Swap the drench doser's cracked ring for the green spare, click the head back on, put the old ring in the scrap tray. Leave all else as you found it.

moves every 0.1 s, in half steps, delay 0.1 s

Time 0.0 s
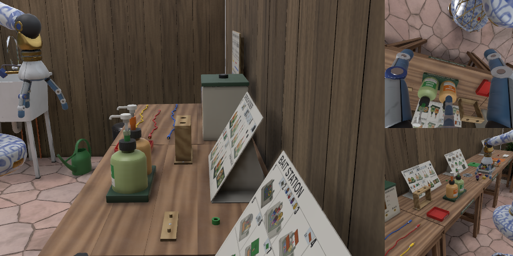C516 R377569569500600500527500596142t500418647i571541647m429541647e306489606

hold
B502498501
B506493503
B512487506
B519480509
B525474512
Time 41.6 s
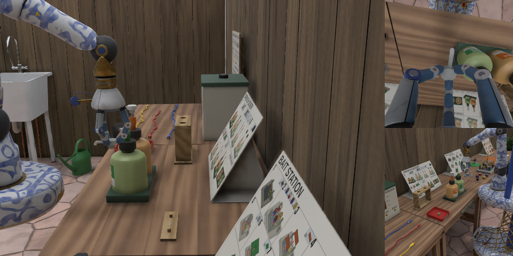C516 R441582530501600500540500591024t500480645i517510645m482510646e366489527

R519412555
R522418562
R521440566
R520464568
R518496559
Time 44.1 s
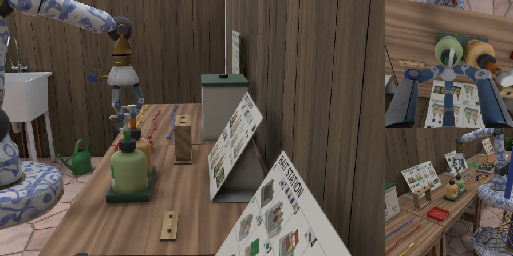C516 R448572554500600500540500591024t500480645i516510645m482510646e373490528

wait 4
R500498500
R500496500
hold
hold
R500500500
hold
hold
hold
Rt500515493i481490490m520489489
Rt500503499i496498499m504498499
Rt500499500i501500500m499500500
Rt500499500i501500500m499500500
Rt500498499i501501499m499501499
Ri501501499m499501499
Rt500492500i507504500m493504500
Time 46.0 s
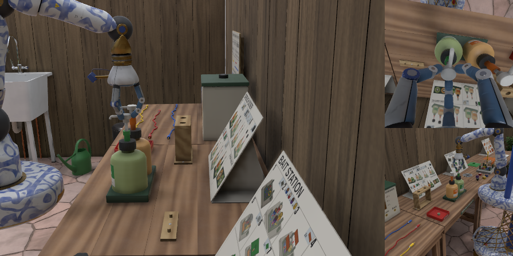C516 R448572554500600500540500591030t500477645i519511646m480511646e373490528

Rt500491501i509505501m492505501
hold
hold
R500490500
R500472500i501501500
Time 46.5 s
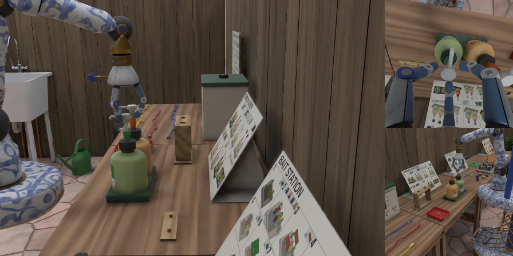C516 R448572554500600500540500591048t500468646i527516646m472516647e373490528

R498450498t500499500
R493432496
R479426493i501500500
R457434489
R442448484
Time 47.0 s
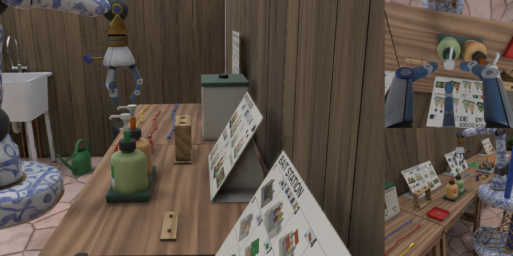C516 R445557553500600500540500592050t500467646i528517646m472516647e368489529

R443468482
R454484484
R475494493
hold
hold
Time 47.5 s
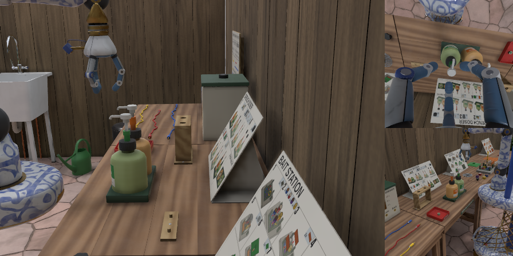C516 R433551550501600500540500592050t500467646i529516646m472516647e354488532

hold
hold
hold
hold
hold
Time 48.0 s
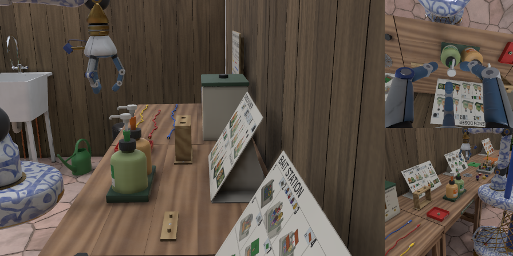C516 R433551550500600500540500592050t500467646i529516646m472516647e354488532

hold
hold
hold
hold
hold
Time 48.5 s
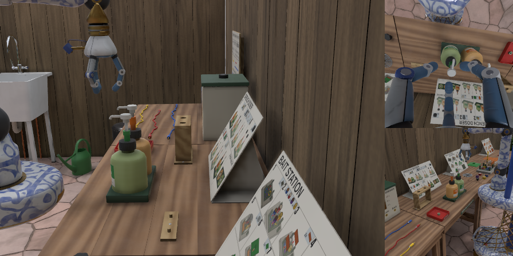C516 R433551550500600500540500592050t500467646i529516646m472516647e354488532

done
